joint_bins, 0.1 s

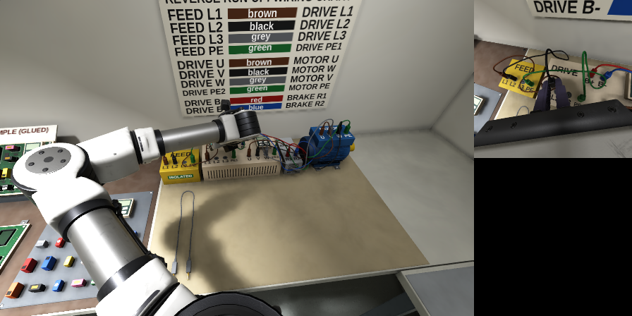R joints -49 100 93 117 127 89 81, 809 7 159, 63 35 -70, 48 -88 -1, 11. Torso joints 664. Base. Head -6 43. Camera 252 -8 608, 72 -7 -69, -10 -100 0

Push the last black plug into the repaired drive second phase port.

129 126 133 128 132 127 125 1 128 128 128 128 128 128
